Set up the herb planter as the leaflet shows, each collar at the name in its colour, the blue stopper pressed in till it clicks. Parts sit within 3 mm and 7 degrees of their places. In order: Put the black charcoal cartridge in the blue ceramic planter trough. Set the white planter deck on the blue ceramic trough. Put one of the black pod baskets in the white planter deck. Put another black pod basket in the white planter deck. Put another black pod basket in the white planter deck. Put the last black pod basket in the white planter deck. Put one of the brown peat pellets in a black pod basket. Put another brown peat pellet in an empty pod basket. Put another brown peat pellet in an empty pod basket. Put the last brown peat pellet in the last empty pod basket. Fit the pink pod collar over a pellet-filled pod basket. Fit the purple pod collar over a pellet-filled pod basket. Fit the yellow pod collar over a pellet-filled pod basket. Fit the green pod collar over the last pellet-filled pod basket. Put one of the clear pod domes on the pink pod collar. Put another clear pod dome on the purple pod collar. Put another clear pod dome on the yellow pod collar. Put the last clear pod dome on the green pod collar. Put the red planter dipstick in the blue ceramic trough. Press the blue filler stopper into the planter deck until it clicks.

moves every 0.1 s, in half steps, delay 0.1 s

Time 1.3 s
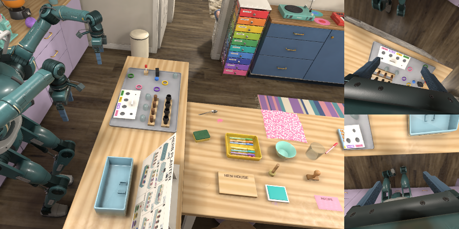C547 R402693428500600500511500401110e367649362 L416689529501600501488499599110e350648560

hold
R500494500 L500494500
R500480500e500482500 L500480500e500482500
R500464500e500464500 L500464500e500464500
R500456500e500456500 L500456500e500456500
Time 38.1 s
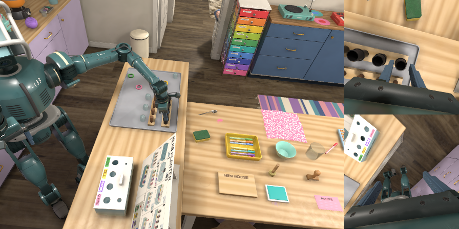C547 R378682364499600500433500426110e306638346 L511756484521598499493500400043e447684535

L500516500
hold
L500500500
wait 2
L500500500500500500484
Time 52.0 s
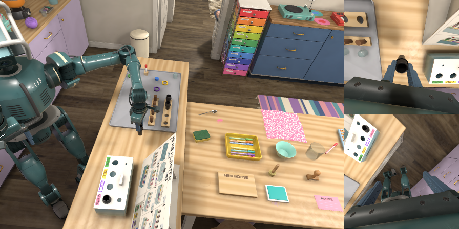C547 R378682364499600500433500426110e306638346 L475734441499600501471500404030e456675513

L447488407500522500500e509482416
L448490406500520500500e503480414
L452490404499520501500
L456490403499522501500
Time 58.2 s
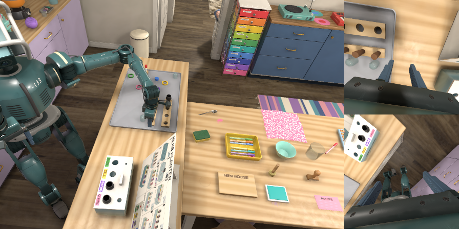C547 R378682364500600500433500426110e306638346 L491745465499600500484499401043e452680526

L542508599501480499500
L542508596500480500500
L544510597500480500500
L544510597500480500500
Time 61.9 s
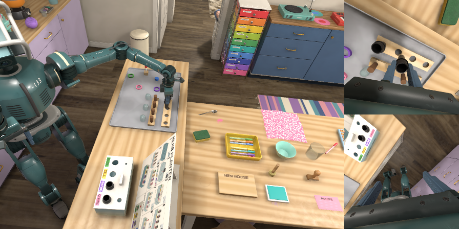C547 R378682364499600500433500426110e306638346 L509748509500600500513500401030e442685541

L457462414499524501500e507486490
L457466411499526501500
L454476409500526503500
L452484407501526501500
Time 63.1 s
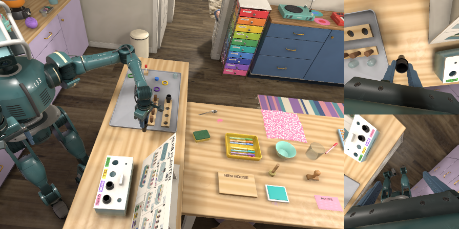C547 R378682364499600500433500426110e306638346 L479736446500600501453501412030e455676514

L454494406499528501500
L454492406497528500500
L454494406499526499500e506486416
L455496407500526500500e500484411
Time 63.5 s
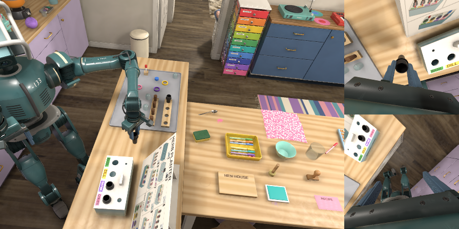C547 R378682364499600500433500426110e306638346 L470734428500600501437500422030e458674501

L455496407499526501500
L455500407499526501500
L454504406500526500500
L457508414500524500500
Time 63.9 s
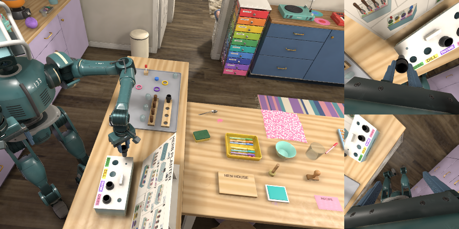C547 R378682364499600500433500426110e306638346 L459734404499600501421500438030e456673476

L463510425499522499500
L472510442497518500500
L481508458497512500500
L489506476500506500500
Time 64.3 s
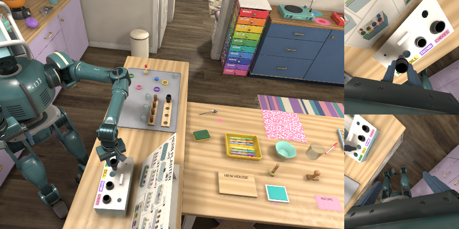C547 R378682364499600500433500426110e306638346 L452736390500600501413500450030e453674464

L495502490500502500500
hold
hold
hold
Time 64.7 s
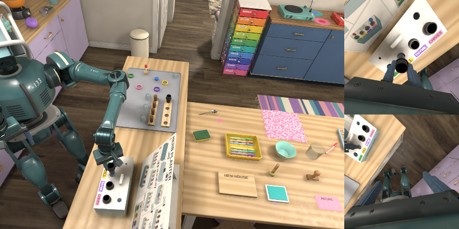C547 R378682364499600500433500426110e306638346 L450736387500600501412500453030e452675461

hold
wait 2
L501506501
L500514503
L500516503
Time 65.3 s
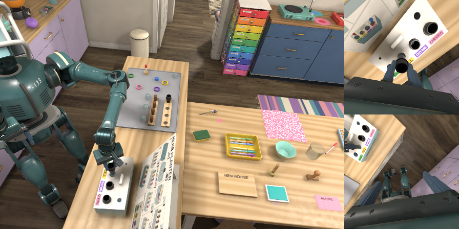C547 R378682364499600500433500426110e306638346 L450738387500600501412500452030e452676462

L500512500
L499512499
L499518499
L500526500
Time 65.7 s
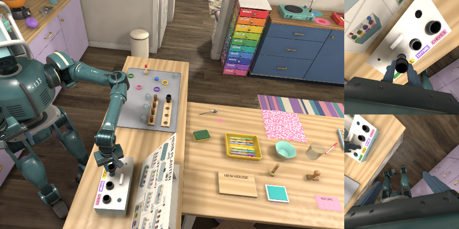C547 R378682364499600500433500426110e306638346 L450740387500600501412500452030e452677462

L500532500
L500536500
L500536500
L500528500
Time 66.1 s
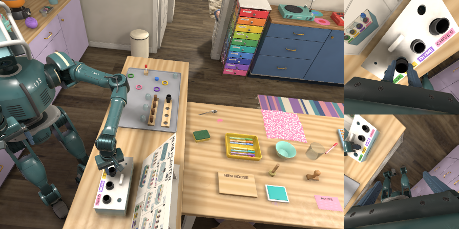C547 R378682364499600500433500426110e306638346 L450748387500600501412500453030e452680461

L500518500
L500508500
hold
hold
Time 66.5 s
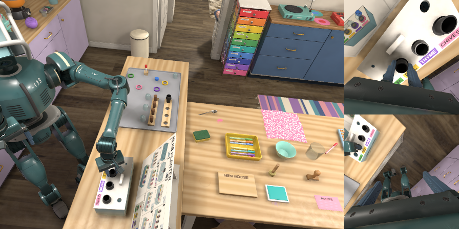C547 R378682364499600500433500426110e306638346 L450751387500600501412500453030e452682461

L500502500500500500513
hold
hold
hold
L500486500
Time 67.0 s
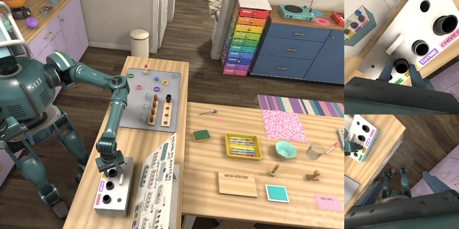C547 R378682364499600500433500426110e306638346 L450751387500600501412500453043e452682461

L500466500
L503454508500498500500
L509458522500494500500
L520470543500486500500
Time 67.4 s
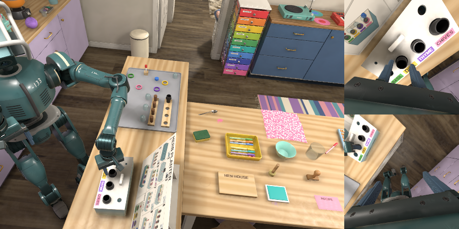C547 R378682364499600500433500426110e306638346 L451745388500600500412500452043e452679462

L531484567500480500500
L538494586500474500500e522484583
L542500596500470500500
L544502597501470501500
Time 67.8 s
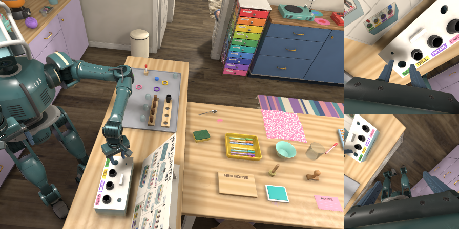C547 R378682364499600500433500426110e306638346 L458741404500600500422500437043e458675482

L544506597501470501500
L544506597501470499500
L544506597501470499500
L544506597501470501500
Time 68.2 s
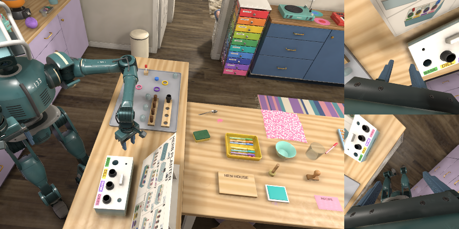C547 R378682364499600500433500426110e306638346 L467742426500600500438500421043e458677502

L545508599501470501500
L544508597500470500500
L542506599500470500500
L544506597501470499500e473508570
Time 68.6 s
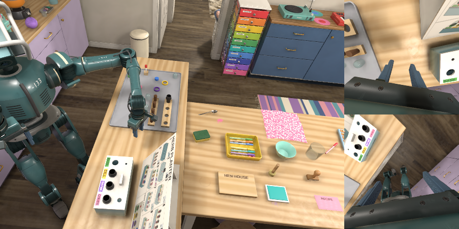C547 R378682364499600500433500426110e306638346 L476743445500600500456499410043e455679517

L544506597503470500500e472506563
L544506597501472501500e470508559
L544508597500472500500
L545506596501470499500
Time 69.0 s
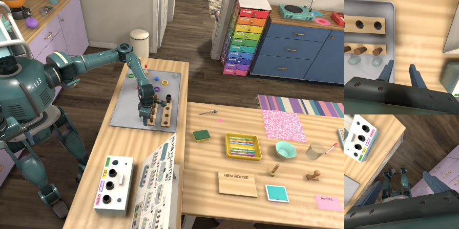C547 R378682364500600500433500426110e306638346 L486745469499600500480500402043e447682535

L544506597501470499500
L544506597500470500500
L544508597500470500500
L544508597500470500500
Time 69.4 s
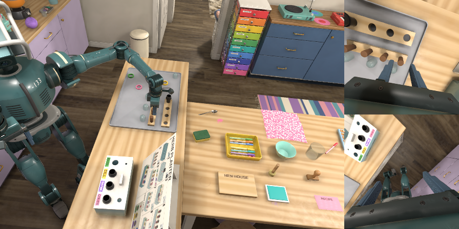C547 R378682364499600500433500426110e306638346 L495746488500600500500500400043e442684541

L544506597501470499500
L544506597501470499500
L544510597500470500500
L541512589500472500500
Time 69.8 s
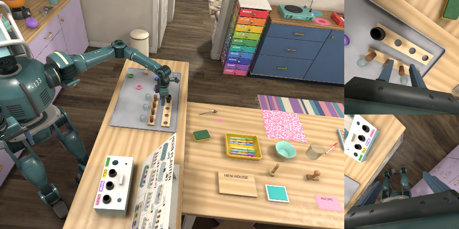C547 R378682364500600500433500426110e306638346 L504748510500600500523500403043e439685545

L536512576501476499500
L529510560501482499500
L520508543501488499500
L512506525501492499500
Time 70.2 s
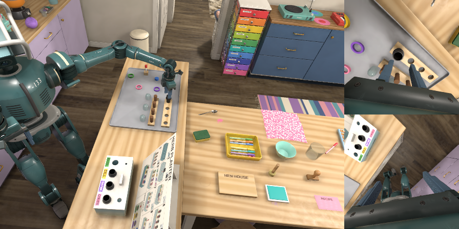C547 R378682364500600500433500426110e306638346 L512750527500600500540500408043e440685544

hold
hold
L500500500
hold
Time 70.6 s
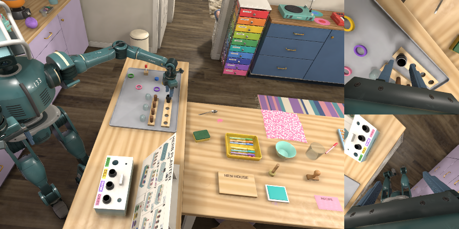C547 R378682364499600500433500426110e306638346 L513751531500600500543500410043e440685544

hold
L500516500
L499534499499500501500
L499538499
L500530500
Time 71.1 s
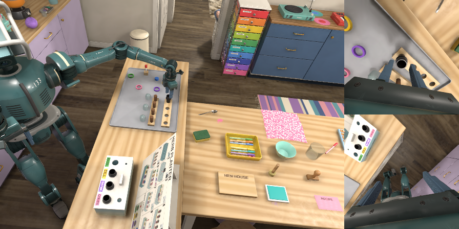C547 R378682364499600500433500426110e306638346 L513756531500600500543500410043e441686543

L500516500
hold
hold
hold
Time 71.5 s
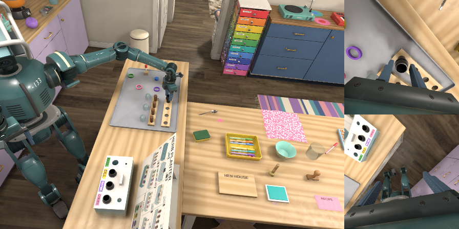C547 R378682364499600500433500426110e306638346 L513759531500600500543500410043e441686542

hold
L500500500500500500484
hold
hold
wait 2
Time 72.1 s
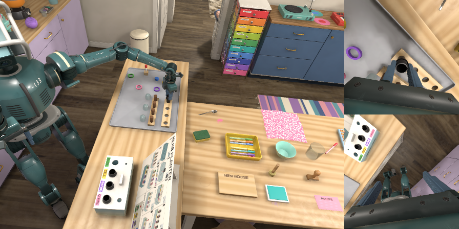C547 R378682364499600500433500426110e306638346 L513759531500600500543500410030e441686542

hold
L500490500500500500496
L500470500
L497454492500502500500
L488446478500508500500
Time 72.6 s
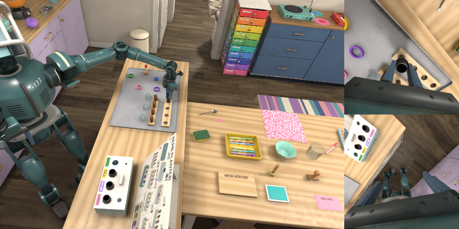C547 R378682364499600500433500426110e306638346 L513753530500600500543500410030e440686544

L478444456500516500500
L468444435501522501500
L460452422501526501500
L455462413500530500500
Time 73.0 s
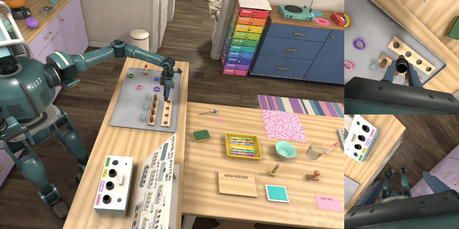C547 R378682364499600500433500426110e306638346 L507741517500600500528500404030e438685546

L454474409499532501500
L454484406499532501500
L453494403499532501500
L453496403500534503500
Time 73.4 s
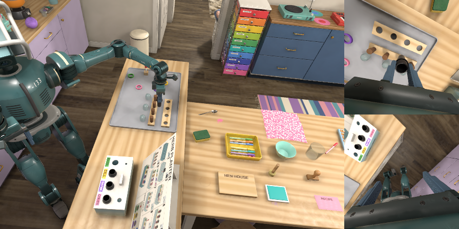C547 R378682364499600500433500426110e306638346 L498737499500600500507500400030e438684546

L452496404500534503500
L452496404499532501500
Re500500500 L452496404500532500500e527486462
L452494404500532500500
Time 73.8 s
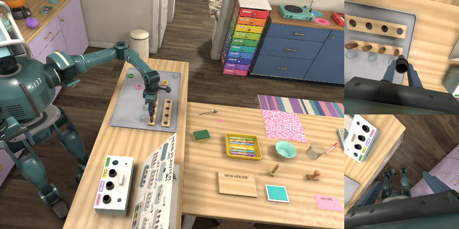C547 R378682364499600500433500426110e306638346 L486736475499600501479501402030e445683537

L452494404499532501500
L452496404499534501500
L454496406500534500500
L452496404500532500500
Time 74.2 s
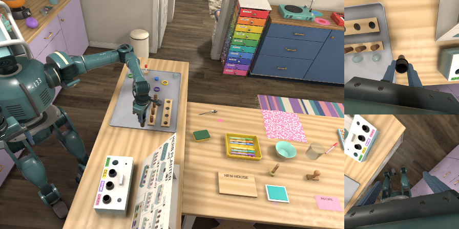C547 R378682364499600500433500426110e306638346 L476735454500600501455501411030e452680524

L452496404499532501500e526486424
L455494404499532501500e522484423
L455494404497532500500e518486419
L452496404500532500500
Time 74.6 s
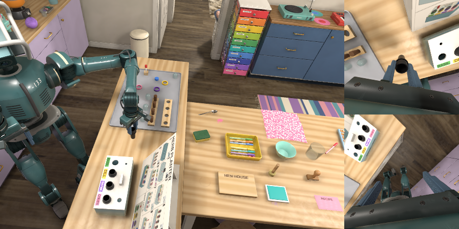C547 R378682364499600500433500426110e306638346 L467734435499600501437500422030e457678511

L454498406500532500500
L454500406499532501500
L457504414497530500500
L463510425499526499500
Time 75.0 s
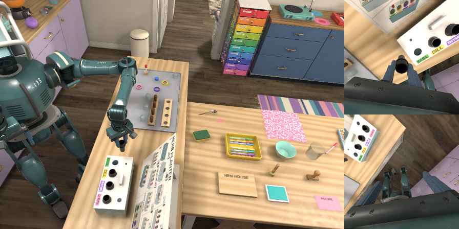C547 R378682364499600500433500426110e306638346 L456734414499600501420500440030e459677491

L472514442500520500500
L481516461500514500500
L489512479
L495504493497502500500
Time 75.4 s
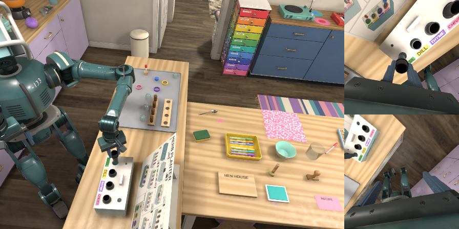C547 R378682364499600500433500426110e306638346 L451737403500600502412501452030e457678476

hold
L500500500500500500500
hold
hold
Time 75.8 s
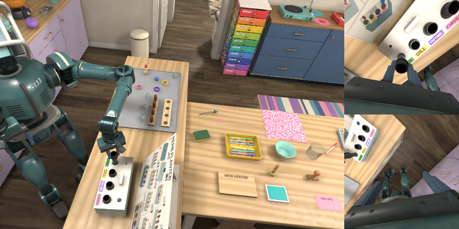C547 R378682364499600500433500426110e306638346 L451737402500600501412500452030e457678477

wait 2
L501504501
L501510501
L500512503
L499512501
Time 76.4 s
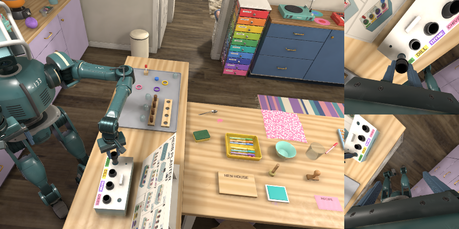C547 R378682364499600500433500426110e306638346 L451738403500600501412500452030e457679477

L500514500
L500518500
L500526500
L500532500
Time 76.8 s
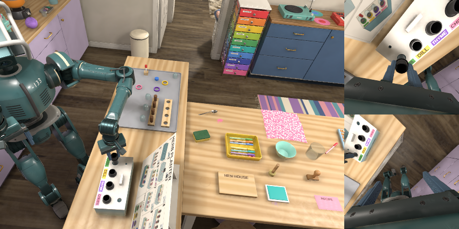C547 R378682364499600500433500426110e306638346 L451741403500600501412500452030e457680477

L500536500
L500534500
L501528499
L500520500
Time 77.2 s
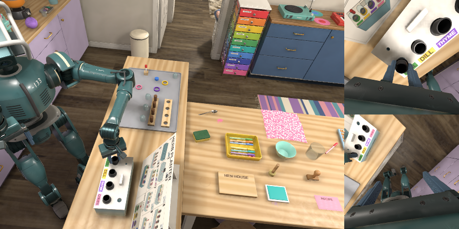C547 R378682364499600500433500426110e306638346 L451750403500600501412500452030e457685476

hold
hold
hold
L500502500500500500512
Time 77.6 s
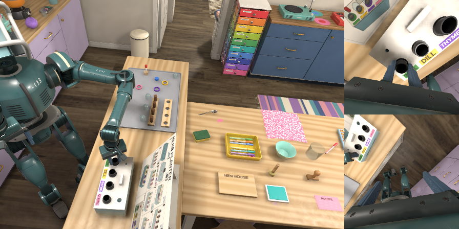C547 R378682364499600500433500426110e306638346 L451751403500600501412500452030e457685476

hold
hold
hold
L500488500
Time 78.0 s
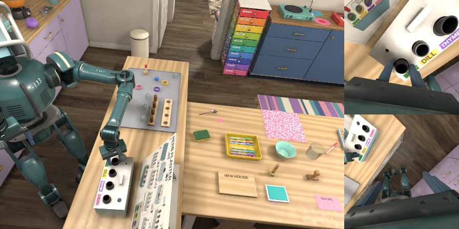C547 R378682364499600500433500426110e306638346 L451751403500600501412500452042e457685476

L500468500
L505456507
L509458519499496499500
L519468539499490499500e506476544
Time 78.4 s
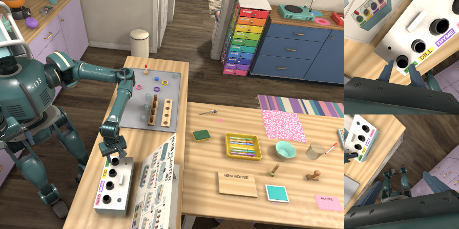C547 R378682364499600500433500426110e306638346 L451745404500600501412500452042e457683477

L528482561496484499500
L537494578494480497500
L542502587496478496500
L544508592496476496500
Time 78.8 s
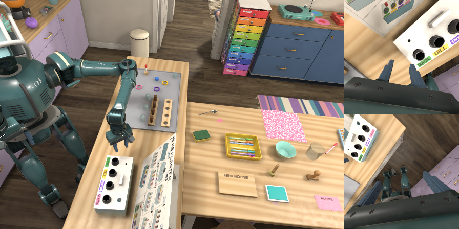C547 R378682364499600500433500426110e306638346 L459741421503600497421500439042e459680497

L544514592496476496500
L544516592496476496500
L542516590496476496500
L544518592497476494500
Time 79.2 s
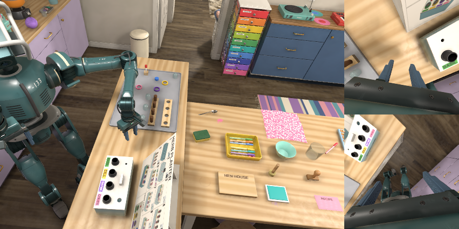C547 R378682364500600500433500426110e306638346 L468744438506600494432500427042e456682513

L544518592497476494500
L542516590497476494500
L544516592497478494500
L545516590497478494500
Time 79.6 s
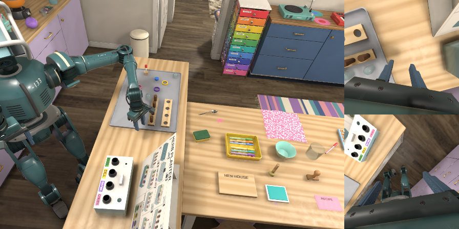C547 R378682364500600500433500426110e306638346 L477748459511599492446500416042e449685532

L542516590498476493500
L539516585498478493500
L534514572497482494500
L528510555498486496500
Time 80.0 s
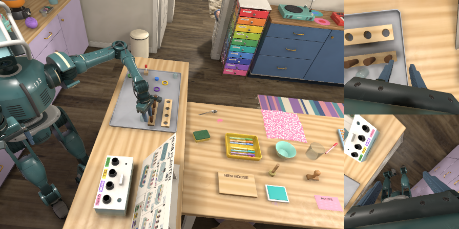C547 R378682364500600500433500426110e306638346 L486751478517598492460500408042e439686545

L520508540500490497500
L512504525500494497500
hold
hold
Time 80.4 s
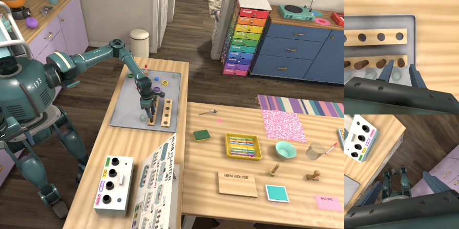C547 R378682364499600500433500426110e306638346 L490753486520598493467500406042e435686549

hold
hold
hold
L501514499500498500493
L500526497
